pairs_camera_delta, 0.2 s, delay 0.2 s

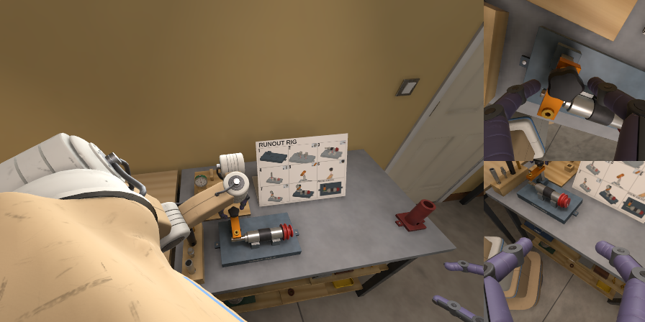R 404 240 397, -54 4 84, 74 -46 50, 71, tips 0 -45 146, 0 44 146. L -30 185 749, 0 74 68, 83 -37 41, 53, tips 0 35 146, 0 -35 147. Base. Head 47 43. Camera 1614, 0 -73 -68

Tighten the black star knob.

R: position x=+0 y=+0 z=+0 grip=-1 thumb thumb_x=+0 thumb_y=-1 thumb_z=+0 index index_x=+0 index_y=+0 index_z=+0 | L: position x=+0 y=+0 z=+0 rotation rx=+0.4 ry=-20.1 rz=-18.5 grip=-10 thumb thumb_x=+0 thumb_y=-5 thumb_z=+0 index index_x=+0 index_y=+5 index_z=+0 | base forward=+0 left=+0 turn_left=+0.0
